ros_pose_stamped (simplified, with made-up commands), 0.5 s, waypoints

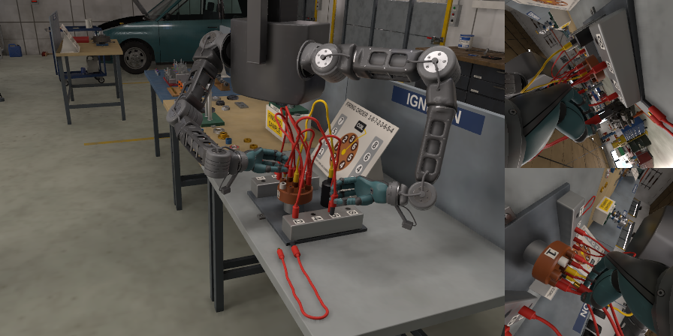R 253 232 984, -55 82 -16, -83 -56 -3, 10, tips 16 36 124, 21 61 126, 4 61 125, -12 55 122. L 299 441 964, 80 -59 -12, 60 80 0, 9, tips 16 -36 123, 22 -60 125, 4 -60 124, -13 -58 122. Base. Camera 1272 914 1500, -72 -57 -39, -63 78 2
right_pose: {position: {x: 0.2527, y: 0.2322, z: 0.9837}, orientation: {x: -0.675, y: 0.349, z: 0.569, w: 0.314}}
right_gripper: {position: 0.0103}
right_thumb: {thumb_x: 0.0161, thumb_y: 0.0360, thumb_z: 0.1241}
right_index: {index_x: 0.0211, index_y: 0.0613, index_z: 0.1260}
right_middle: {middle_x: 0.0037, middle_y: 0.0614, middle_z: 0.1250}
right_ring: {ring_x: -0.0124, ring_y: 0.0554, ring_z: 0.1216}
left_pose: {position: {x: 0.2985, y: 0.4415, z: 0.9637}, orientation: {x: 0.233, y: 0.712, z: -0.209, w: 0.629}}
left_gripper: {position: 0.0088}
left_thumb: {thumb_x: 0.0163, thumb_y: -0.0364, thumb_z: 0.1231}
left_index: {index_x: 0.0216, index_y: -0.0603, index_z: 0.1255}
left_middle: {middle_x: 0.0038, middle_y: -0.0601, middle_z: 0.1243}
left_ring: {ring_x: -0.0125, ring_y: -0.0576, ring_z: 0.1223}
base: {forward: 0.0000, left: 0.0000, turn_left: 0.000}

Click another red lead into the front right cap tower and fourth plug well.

right_pose: {position: {x: 0.2456, y: 0.2408, z: 0.9843}, orientation: {x: -0.682, y: 0.337, z: 0.573, w: 0.305}}
right_gripper: {position: 0.0000}
right_thumb: {thumb_x: 0.0159, thumb_y: 0.0511, thumb_z: 0.1191}
right_index: {index_x: 0.0203, index_y: 0.0485, index_z: 0.1217}
right_middle: {middle_x: 0.0042, middle_y: 0.0564, middle_z: 0.1226}
right_ring: {ring_x: -0.0124, ring_y: 0.0553, ring_z: 0.1215}
left_pose: {position: {x: 0.2829, y: 0.4510, z: 0.9644}, orientation: {x: 0.220, y: 0.716, z: -0.197, w: 0.632}}
left_gripper: {position: 0.0000}
left_thumb: {thumb_x: 0.0172, thumb_y: -0.0554, thumb_z: 0.1152}
left_index: {index_x: 0.0201, index_y: -0.0472, index_z: 0.1201}
left_middle: {middle_x: 0.0041, middle_y: -0.0558, middle_z: 0.1227}
left_ring: {ring_x: -0.0122, ring_y: -0.0552, ring_z: 0.1221}
base: {forward: -0.0009, left: 0.0007, turn_left: -0.035}
